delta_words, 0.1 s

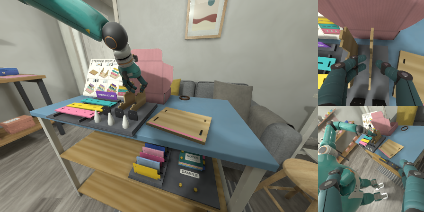R 262 -161 31, -64 55 54, 77 43 46, 126, tips 0 -75 146, 12 74 147, -12 74 147. L -103 130 501, 11 82 56, 96 5 -28, 21, tips 0 19 145, 12 -19 147, -12 -19 147. Base. Head 46 23. Camera 251, 0 40 92, 100 0 0

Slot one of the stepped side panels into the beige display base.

R right 0 L down 24 away 1 ccw 1 open 1t500500500i500500500m500500500 B500500500
